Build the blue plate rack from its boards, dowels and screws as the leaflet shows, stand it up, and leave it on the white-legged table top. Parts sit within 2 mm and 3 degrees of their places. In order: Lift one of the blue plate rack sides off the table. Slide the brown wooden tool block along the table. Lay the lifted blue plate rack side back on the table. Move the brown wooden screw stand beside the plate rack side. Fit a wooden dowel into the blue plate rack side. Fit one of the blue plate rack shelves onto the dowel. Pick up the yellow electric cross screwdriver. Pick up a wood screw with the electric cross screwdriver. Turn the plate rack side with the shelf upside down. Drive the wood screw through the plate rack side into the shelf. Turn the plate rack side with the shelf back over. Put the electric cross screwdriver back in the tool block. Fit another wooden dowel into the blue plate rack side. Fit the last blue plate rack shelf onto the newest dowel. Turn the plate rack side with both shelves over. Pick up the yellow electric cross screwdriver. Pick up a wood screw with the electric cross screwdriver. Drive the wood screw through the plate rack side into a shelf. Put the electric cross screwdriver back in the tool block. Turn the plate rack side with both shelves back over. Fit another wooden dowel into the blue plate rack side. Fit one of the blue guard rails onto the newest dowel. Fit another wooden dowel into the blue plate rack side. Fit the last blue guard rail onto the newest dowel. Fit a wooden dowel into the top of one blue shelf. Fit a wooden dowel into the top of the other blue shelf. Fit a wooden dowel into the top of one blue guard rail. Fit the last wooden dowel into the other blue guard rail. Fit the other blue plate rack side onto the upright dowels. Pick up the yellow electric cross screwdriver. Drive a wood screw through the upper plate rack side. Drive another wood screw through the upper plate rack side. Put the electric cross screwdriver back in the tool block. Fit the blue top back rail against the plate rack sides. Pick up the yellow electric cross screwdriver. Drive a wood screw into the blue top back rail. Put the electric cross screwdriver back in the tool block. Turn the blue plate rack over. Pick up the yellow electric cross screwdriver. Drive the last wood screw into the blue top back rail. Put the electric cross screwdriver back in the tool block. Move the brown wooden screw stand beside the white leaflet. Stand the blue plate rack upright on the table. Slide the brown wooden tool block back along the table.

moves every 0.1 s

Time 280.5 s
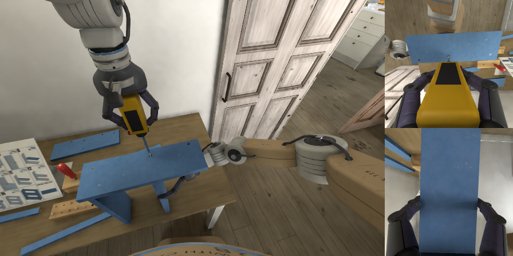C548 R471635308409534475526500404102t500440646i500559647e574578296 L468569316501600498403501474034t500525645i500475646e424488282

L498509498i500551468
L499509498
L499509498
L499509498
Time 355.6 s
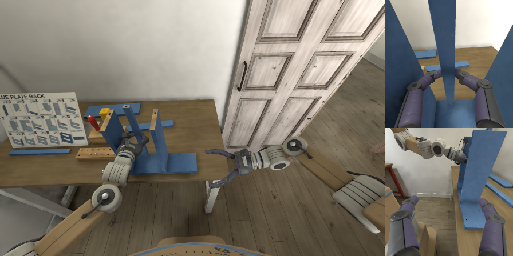C548 R519635320403524497497500600124t500429646i500570647e599592276 L442634359496533594600501503018t500516645i500482646e414608245

L502502500501500501500
L500500499
hold
hold
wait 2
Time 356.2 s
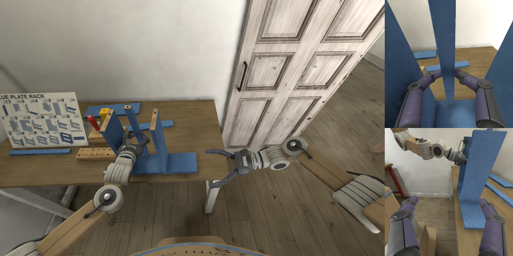C548 R519635320403524497497500600124t500429646i500570647e599592276 L442635359496533594600502504018t500516645i500482646e414608245

L500500499
L500502499500500499500
L500503499
L499503499
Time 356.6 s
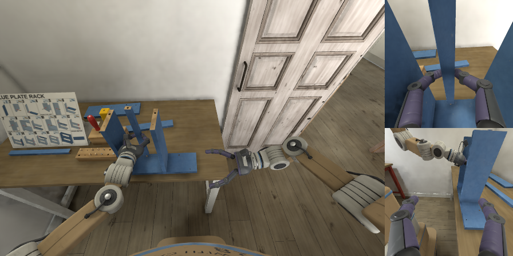C548 R519635320403524497497500600124t500429646i500570647e599592276 L442636359496533594600501503018t500516645i500482646e415608245

L499504498
L500503498
hold
hold
hold
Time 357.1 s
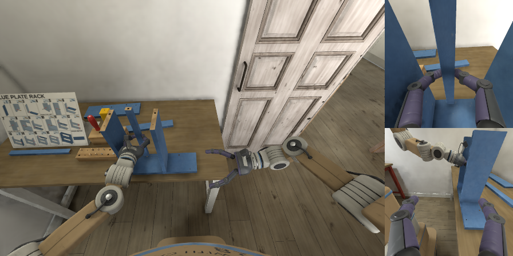C548 R519635321403524497497500600124t500429646i500570647e599592276 L442637360496532595600501504018t500516645i500482646e415608245

L499506499
L500510499
L500513498
L500515498t500468481i500549462
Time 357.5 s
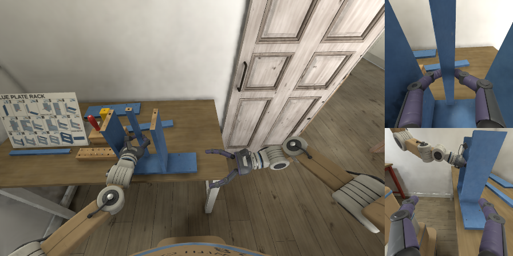C548 R519635321403524497497500600124t500429646i500570647e598592277 L442639360496531595600500504018t500516645i500482646e416608246

L500518498
L500519498t500466479i500548465
L500517497
hold
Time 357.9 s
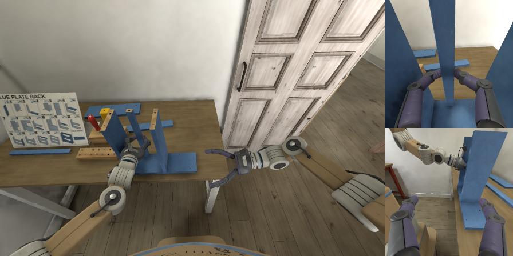C548 R519635321403524497497500600124t500429646i500570647e598592278 L442641361496530595600500504017t500515644i500481646e417609247

hold
L500507498t500474486i500540477
L500501497t500491497i500516495
L500500498t500501500i500499500
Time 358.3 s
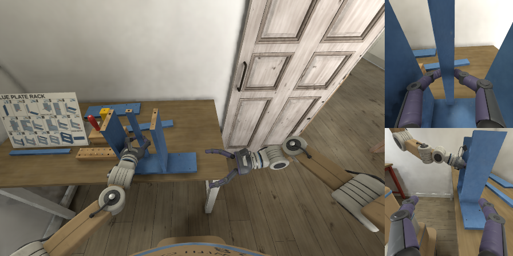C548 R519635321403524497497500600124t500429646i500570647e598592277 L442640360496532595600501504019t500516644i500481646e416609246

L500500498t500503500i500498500
Lt500505500i500496500
Lt500509501i500493500
Lt500508501
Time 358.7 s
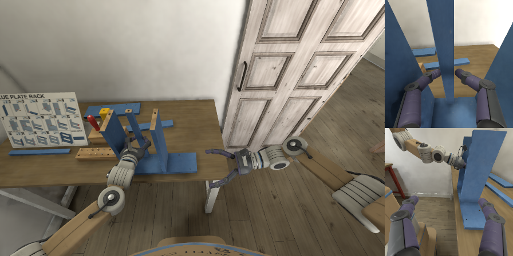C548 R519635321403524497497500600124t500429646i500570647e599592276 L442641359496533594600501504027t500520645i500477646e416609245

Li500496500
R499499498501500499500t500506500i500495500 L499498497i500499500
R499502499508500496500t500512500i500489500 L500496487t500501500e494500494
R499506500517501491500i500490499 L501493476
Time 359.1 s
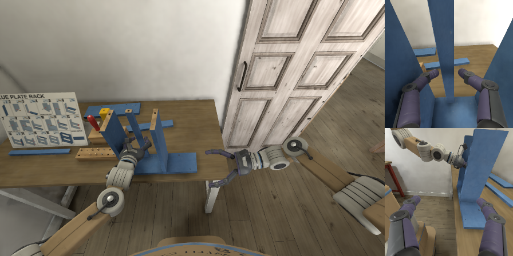C548 R519636320404526498496495600111t500436647i500564647e599593274 L442640357497533594600501503038t500527646i500472646e415609243

R499508501524501486500t500508499i500490499 L500492470
R499510501527500483500t500505500i500490500 L501493469500500500500
R498512502527498482500t500505500i500488500 L501500468
R498512502527497480500t500506500i500488500 L500508465
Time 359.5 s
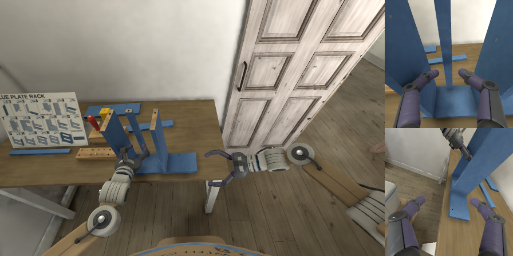C548 R518642322412547511490460591089t500445646i500551647e604595268 L443639344497533594600501503039t500527646i500472646e412609233

R498512502527495479500t500507500i500489500 L499515456e494498469
R498512501525494478500t500508500i500488500 L498518448e493496465
R497512501524492477500t500508500i500488500 L496519445e494494463
R497512501523491476500t500508500i500488500 L494520446500499501500e495492465
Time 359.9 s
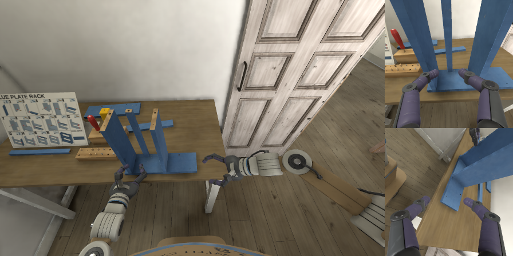C548 R518648324429566525464436568065t500455646i500536647e605596266 L442646323497533594600501503039t500527646i500472646e409607218

R497513502521490475500t500508500i500488500 L491522447499499502500
R497513502519490474500t500511500i500488500 L486524449499499503500
R497513503518489473500t500512500i500488500 L479525453499499504500
R497513502517488472500t500512500i500494500 L470526461498499504500
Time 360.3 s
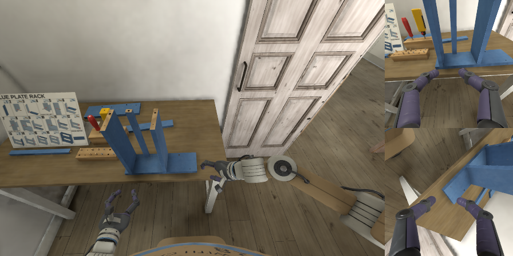C548 R517654325449578536435438543042t500465646i500524647e599597269 L437656304495535594600504504039t500527646i500472646e406603205

R497513502514487472500t500512500i500495500 L460524480498499504500
R497513502512486471500t500506500 L454521500498499505500
R497514502510486470500t500509497i500483494 L454515521497499506500
R497513502508487471500t500505500i500499500 L461509536496499505500e483502528
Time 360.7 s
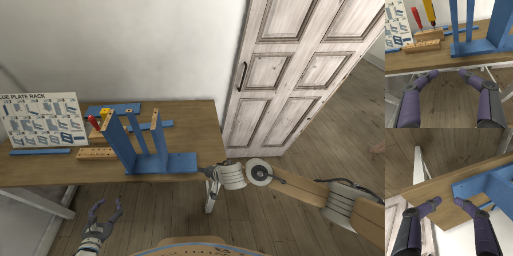C548 R517661327479586546406470513019t500479646i500514646e589596277 L417666301491537592599512505039t500528646i500472646e400600206

R498511502506488474500t500510497i500487495 L471502547496499505500e487504535
R499508501504490480500t500501501i500507502 L484496551496498505500e496506535
R500504500502494488500 L505491549496498505500e507510533
L524489542496499505500e516512530
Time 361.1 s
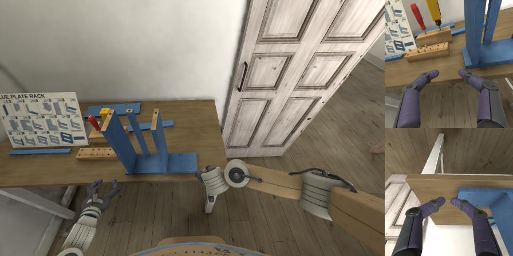C548 R517665328498587550400500497012t500484645i500513645e579594282 L411666322486541590598520507039t500527646i500472646e399603221

L535489527497500504500
R501499498 L535490512498500503500
L523493503
hold
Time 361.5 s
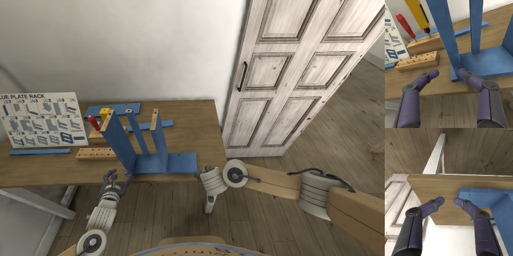C548 R517666328499587550400500498017t500483646i500517646e577594281 L422663330483543589597525506039t500528646i500472646e407607226

hold
hold
hold
hold
R502499499 L501499499
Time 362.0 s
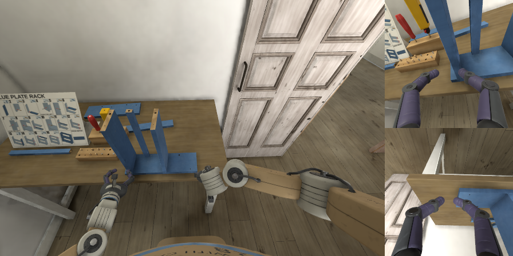C548 R517666328499587550400500498017t500483646i500517646e578594281 L423663330484543589597525506039t500528646i500472646e407607226

hold
hold
hold
B497502500
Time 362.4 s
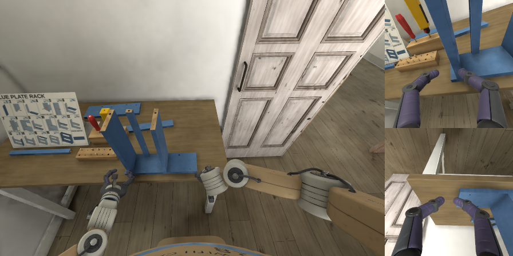C548 R517666328499587550400500498017t500483646i500517646e578594281 L423663330484543589597525506039t500528646i500472646e407607226

B490508500
L500498498 B480516500
B470523500
B463527501
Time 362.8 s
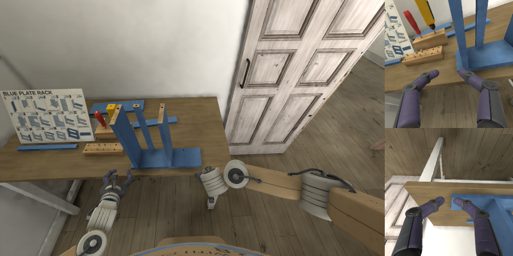C548 R517666327499587550400500498017t500483646i500517646e579594282 L422663329483543589597525506039t500528646i500472646e408607227

B460530501
B460531500
B464528500
B470523501
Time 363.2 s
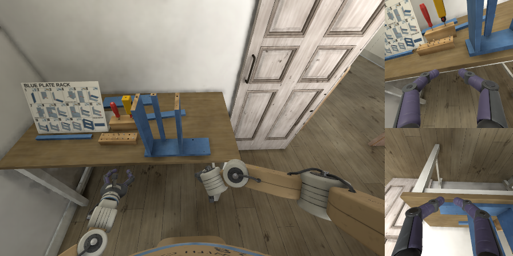C548 R517666328499587550400500498017t500483646i500517646e580594284 L423663330484543589597524506039t500528646i500472646e409607229

B478517501
B489509500
B498506500
B503510500
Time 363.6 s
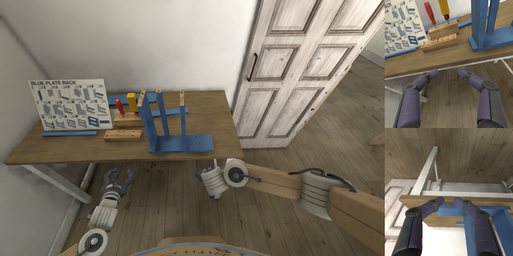C548 R517666328499587550400500498017t500483646i500517646e578594282 L423663330484543589597525506039t500528646i500472646e407608227

B506518500
B508526500
B510535500
B512543500
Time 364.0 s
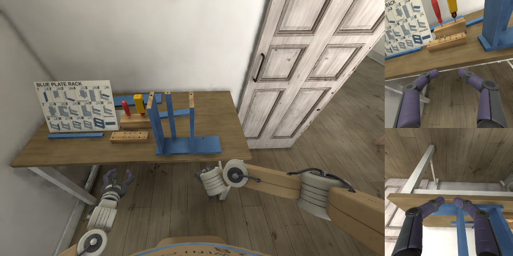C548 R516666328499587550400500498017t500483646i500517646e577594282 L422663330483543589597525506039t500528646i500472646e406607227

B513549500
B515553500
B517560500
B517564500
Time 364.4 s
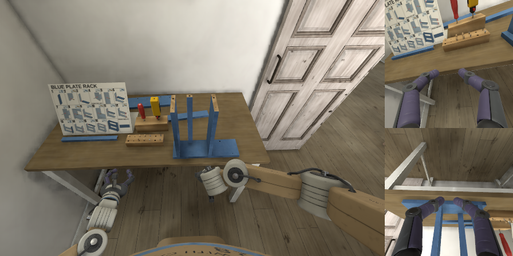C548 R517666328499587550400500498017t500483646i500517646e581594281 L422663330483543589597525506039t500528646i500472646e410607226

B517565500
B518567501
R501499499 B519569501
B519568500
